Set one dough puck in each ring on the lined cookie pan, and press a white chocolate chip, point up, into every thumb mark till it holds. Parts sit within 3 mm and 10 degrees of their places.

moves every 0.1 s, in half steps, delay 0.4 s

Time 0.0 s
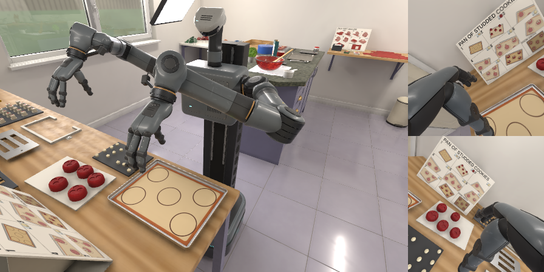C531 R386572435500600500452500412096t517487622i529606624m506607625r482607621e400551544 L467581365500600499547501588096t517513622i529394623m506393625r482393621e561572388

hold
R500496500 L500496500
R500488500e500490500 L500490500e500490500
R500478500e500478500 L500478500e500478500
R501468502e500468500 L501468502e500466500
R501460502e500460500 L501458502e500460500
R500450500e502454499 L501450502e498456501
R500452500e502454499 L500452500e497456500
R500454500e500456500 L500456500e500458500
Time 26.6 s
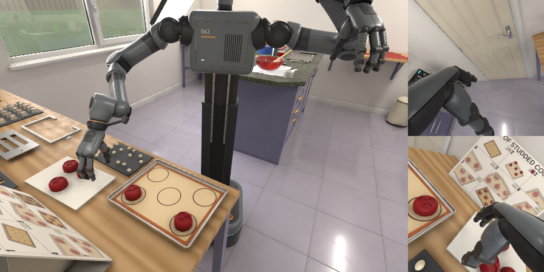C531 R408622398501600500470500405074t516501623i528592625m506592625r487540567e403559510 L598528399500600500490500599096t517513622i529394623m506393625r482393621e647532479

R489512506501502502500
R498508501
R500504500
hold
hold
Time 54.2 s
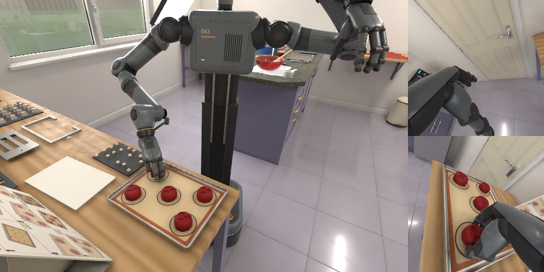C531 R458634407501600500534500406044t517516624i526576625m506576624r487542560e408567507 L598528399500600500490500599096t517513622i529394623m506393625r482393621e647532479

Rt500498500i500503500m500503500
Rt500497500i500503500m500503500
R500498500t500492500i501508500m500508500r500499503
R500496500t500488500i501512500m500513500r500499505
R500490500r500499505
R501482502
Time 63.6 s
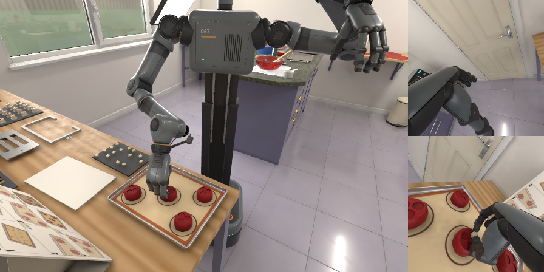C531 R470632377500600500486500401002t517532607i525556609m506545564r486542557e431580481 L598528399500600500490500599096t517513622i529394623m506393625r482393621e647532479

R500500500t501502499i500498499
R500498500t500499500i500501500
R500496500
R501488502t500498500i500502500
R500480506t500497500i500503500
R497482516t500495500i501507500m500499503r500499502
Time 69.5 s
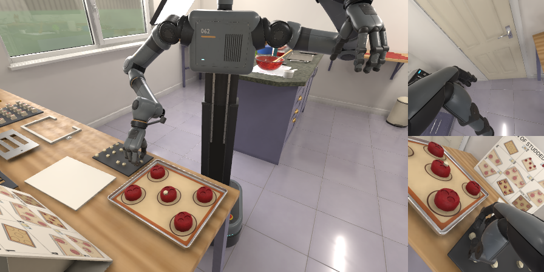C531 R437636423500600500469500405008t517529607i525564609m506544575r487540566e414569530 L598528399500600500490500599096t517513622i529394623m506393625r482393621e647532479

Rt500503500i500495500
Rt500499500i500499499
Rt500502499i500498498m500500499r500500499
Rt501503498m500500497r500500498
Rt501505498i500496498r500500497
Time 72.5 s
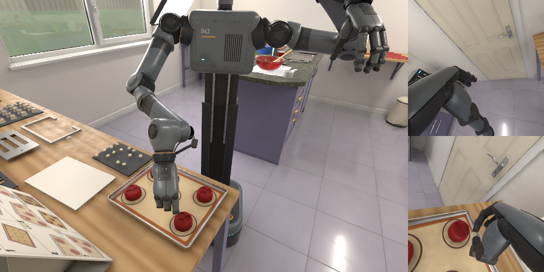C531 R481623354500600500510500400002t517532607i525556609m506545564r486543557e439571461 L598528399500600500490500599096t517513622i529394623m506393625r482393621e647531479

hold
hold
hold
R502508499
R504516501
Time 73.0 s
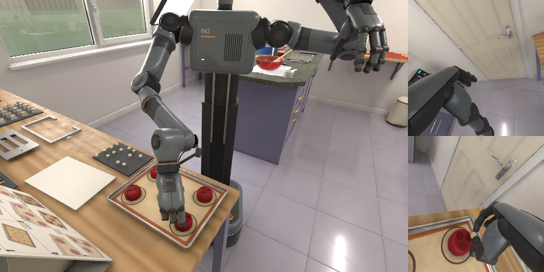C531 R483627349500600500512500401002t517532607i525556609m506545564r486543557e445568456 L598528399500600500490500599096t517513622i529394623m506393625r482393621e647531479

R505518503
R503516501
R501512502
R501508502
hold
hold
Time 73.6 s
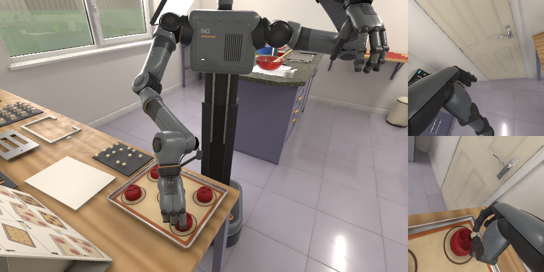C531 R484630349500600500512500401002t517532607i525556609m506545564r486543557e447569456 L598528399500600500490500599096t517513622i529394623m506393625r482393621e647531479

hold
Rt502504499i500496498
Rt500501500i500499500
Rt500499500i500501500
R500498500t500498500i500502500
R499490503t500497500i500503500
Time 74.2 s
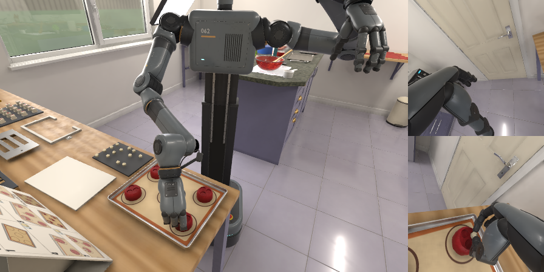C531 R484632349500600500512500401002t516532607i525556609m506545564r486543557e447569456 L598528399500600500490500599096t517513622i529394623m506393625r482393621e647531479

R497482505t500497500i500503500
R494482513t500496500i500507500m500499504r500499503
R490488520t501499500m500499507r500499505
R492498520m500499507r500499505
R495504510m500500506r500499505
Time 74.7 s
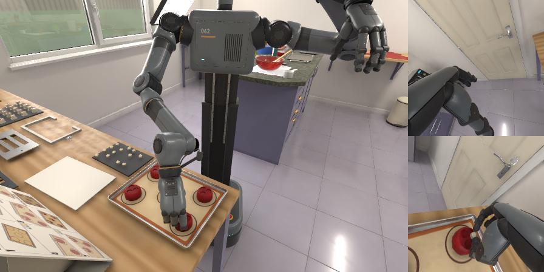C531 R484630350500600500512500401006t516530607i525558609m506545564r486543557e447569456 L598528399500600500490500599096t517513622i529394623m506393625r482393621e647531479

R497514503m500500504r500499505
R499522498
R501532497
R499540498m500500501
R496538501i500504504
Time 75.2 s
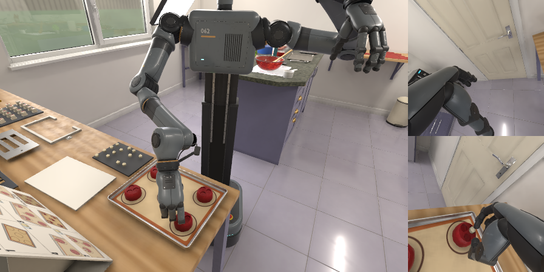C531 R482629353500600500512500401009t517528607i526565609m506544573r487541564e443571459 L598528399500600500490500599096t517513622i529394623m506393625r482393621e647531479

hold
R496522508i500507507
R497510509i501508508
R497500509i501508508
R499492509i501509508
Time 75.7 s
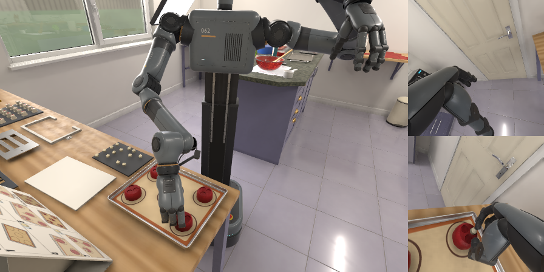C531 R483631352501600498512498401007t517528607i525560603m506543575r487540566e445571458 L598528400500600500490500599096t517513622i529394623m506393625r482393621e647531479

R499484504
R500476500i500506504
R502480499i500501500
Ri500495497
Ri500495496
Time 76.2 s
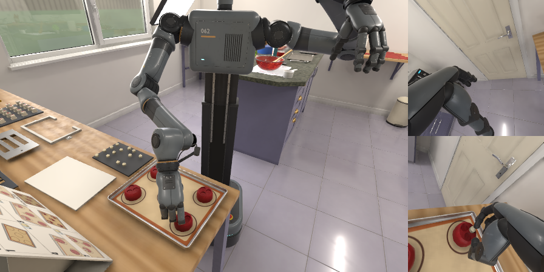C531 R483629354500600500512500401010t517528607i526567611m506543575r487540566e443571459 L598528400500600500490500599096t517513622i529394623m506393625r482393621e647532479

Ri500496497
R498500501t500496500i500502498
R492496507
R483492518t500497500i500502500
R469492533500504500500e461506528
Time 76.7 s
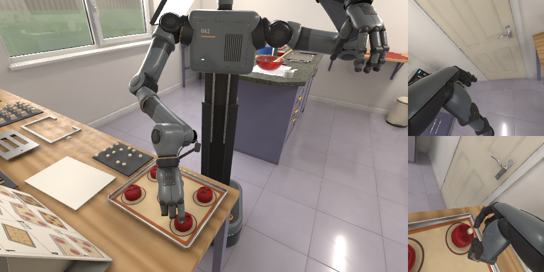C531 R483626354500600500512500401010t517528607i526566610m506543575r487540566e442570459 L598528399500600500490500599096t517513622i529394623m506393625r482393621e647531479

R456496546500510500500
R442500561500514500500
R433500571500514500500
R428500574500514500500
R428500576500514500500
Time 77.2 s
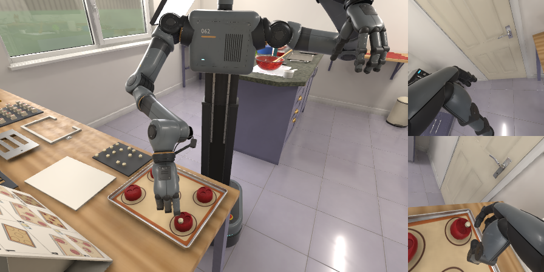C531 R478624358500600500510500401015t517524607i526568609m506543575r487540566e437571463 L598528399500600500490500599096t517513622i529394623m506393625r482393621e647532479

R428502576502514499500
R428502576502514499500e450488579
R428500576502514499500
R428500576501512502500
R428502576501512502500
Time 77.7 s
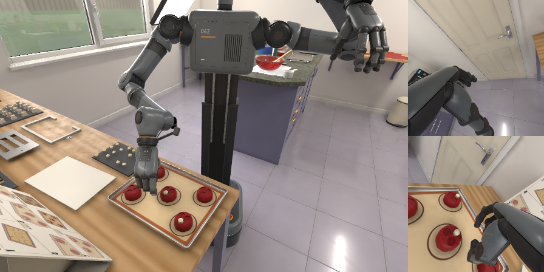C531 R460624378500600499497499400015t517524607i526568609m506543575r487540566e423575482 L598528399500600500490500599096t517513622i529394623m506393625r482393621e647532479

R428502576502514499500
R428502574502514499500
R429506574500514500500
R435514570500514500500
R442524561500514500500
